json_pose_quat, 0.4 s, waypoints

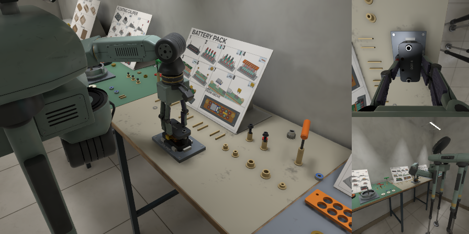R 513 47 86, 0 0 -100, -100 1 0, 52. Base. Camera 87 -585 572, 48 71 -52, 81 -59 -5
{"arm": {"position": [0.513, 0.047, 0.086], "rotation": [0.002, 0.702, -0.712, 0.000], "gripper": 0.052}, "base": [0.000, 0.000, 0.000]}

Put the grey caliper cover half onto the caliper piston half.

{"arm": {"position": [0.513, 0.047, 0.077], "gripper": 0.042}, "base": [0.000, 0.001, 0.000]}
